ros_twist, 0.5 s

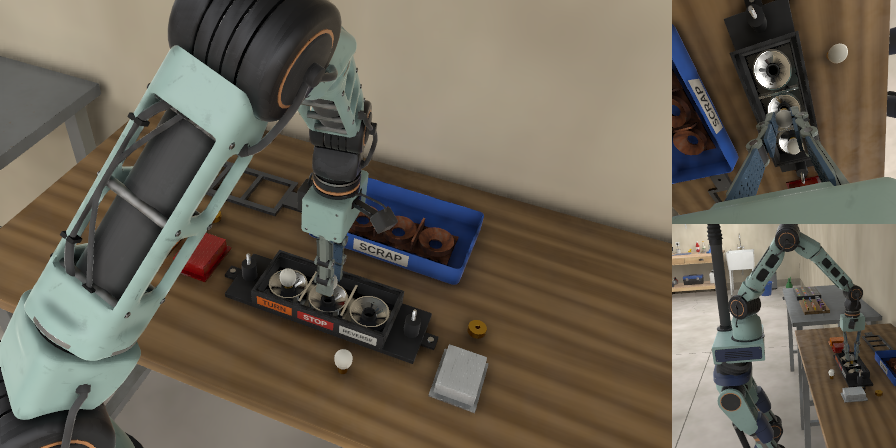R 480 -88 935, 0 2 -100, -100 1 0, 23. Base. Camera -139 -317 1660, 69 25 -68, 38 -93 4

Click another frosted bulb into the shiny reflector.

twist: {linear: {x: 0.001, y: 0.001, z: -0.027}, angular: {x: 0.00, y: 0.00, z: 0.00}}
gripper: {position: 0.000}
cmd_vel: {linear: {x: 0.000, y: 0.000}, angular: {z: 0.000}}
